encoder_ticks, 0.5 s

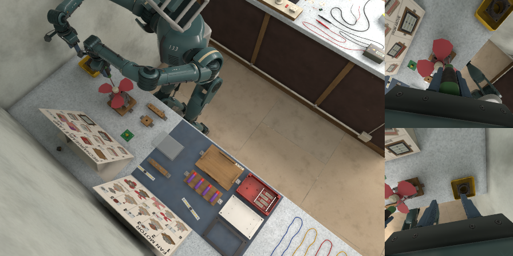R joints 123 56 -107 91 -72 100 24, 469 -325 290, 0 1 -100, 17 -98 -1, 56. L joints 112 -8 -94 69 113 -92 19, 416 -123 262, -1 1 -100, -84 -53 0, 29. Torso joints 366. Base. Camera 599 780 1422, -25 -31 -92, -77 64 0
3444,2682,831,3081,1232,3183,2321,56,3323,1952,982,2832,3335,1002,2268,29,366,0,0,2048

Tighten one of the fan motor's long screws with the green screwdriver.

3444,2683,831,3081,1232,3183,2321,56,3350,1941,892,2726,3400,1026,2908,1,366,0,0,2048
